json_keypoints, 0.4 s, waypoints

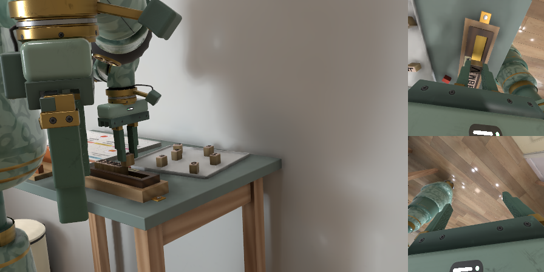R 247 -652 245, 0 0 -100, 0 -100 0, 110. L 318 45 90, 0 -1 -100, -80 -61 0, 24. Base. Camera 277 -1081 373, 19 96 -22, 98 -20 -6
{"right": {"points": [246.7, -652.2, 365.3, 246.6, -587.3, 245.3, 246.5, -717.3, 245.4]}, "left": {"points": [317.7, 45.7, 209.6, 300.6, 31.7, 89.6, 335.5, 58.4, 89.6]}, "base": [0.0, 0.0, 0.000]}

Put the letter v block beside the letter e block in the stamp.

{"right": {"points": [246.6, -651.7, 365.4, 246.6, -586.8, 245.3, 246.6, -716.8, 245.5]}, "left": {"points": [316.0, 45.7, 197.2, 308.3, 38.5, 77.3, 324.1, 50.6, 77.2]}, "base": [-0.1, 0.1, 0.000]}
